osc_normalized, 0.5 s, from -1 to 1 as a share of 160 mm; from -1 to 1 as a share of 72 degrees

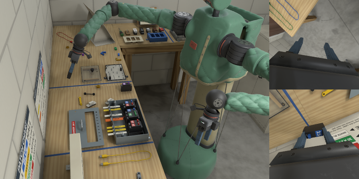R 836 -443 179, 34 -9 -93, 54 83 11, 55. L 615 497 233, 27 13 -95, -95 -13 -29, 73. Base. Camera 1388 973 1137, -49 -63 -60, -82 58 5

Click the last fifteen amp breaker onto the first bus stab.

[-0.396, 0.625, 0.003, 0.103, 0.001, -0.190, 0.14, 0.000, 0.002, -0.001, 0.000, 0.000, 0.000, -0.32, 0.000, 0.000, 0.000]
